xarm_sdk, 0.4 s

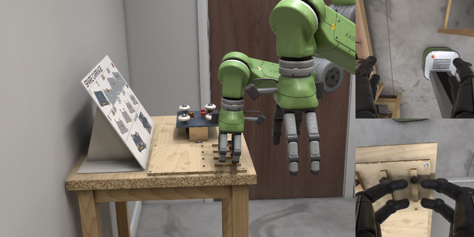R 476 4 847, 9 -1 -100, 5 100 0, 18, tips 19 -17 130, 18 17 131, -18 17 131, -18 -17 130. L 385 364 1009, 0 0 -100, 0 -100 0, 126, tips 18 74 147, 18 -74 147, -18 -74 147, -18 74 147. Base. Camera 584 1164 1336, 2 -95 -30, -100 -1 -5
right.set_servo_cartesian([476.4, 4.2, 846.5, -180.0, 5.1, 177.1])
right.set_gripper_position(125)
right.move_thumb(18.6, -17.4, 130.4)
right.move_index(18.4, 17.1, 130.5)
right.move_middle(-18.4, 17.3, 130.6)
right.move_ring(-18.4, -17.1, 130.3)
left.set_servo_cartesian([385.4, 364.4, 1008.8, -180.0, 0.1, 0.0])
left.set_gripper_position(850)
left.move_thumb(18.4, 74.0, 146.6)
left.move_index(18.4, -74.1, 146.5)
left.move_middle(-18.4, -74.1, 146.5)
left.move_ring(-18.4, 74.1, 146.5)
base.move(0.0, 0.0, 0.0)

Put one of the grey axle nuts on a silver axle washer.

right.set_servo_cartesian([477.1, 4.2, 844.2, -179.9, 5.0, 177.9])
right.set_gripper_position(123)
right.move_thumb(18.6, -16.9, 129.5)
right.move_index(18.4, 17.5, 130.5)
right.move_middle(-18.4, 17.7, 130.5)
right.move_ring(-18.4, -17.5, 130.3)
left.set_servo_cartesian([385.4, 364.3, 1008.8, -179.9, 0.0, 0.0])
base.move(0.1, 0.0, 0.0)
